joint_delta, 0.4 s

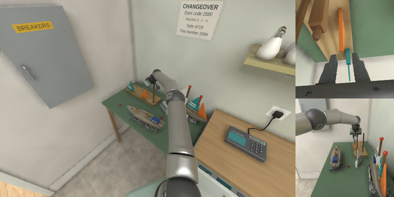R joints 28 74 43 37 -20 50 -42, 848 -138 982, 49 26 -83, -48 88 0, 26. Torso joints 587. Head -19 41. Camera 12 123 1607, 71 -24 -66, -32 -95 0

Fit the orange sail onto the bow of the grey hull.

R487549505447505507463500 E500500
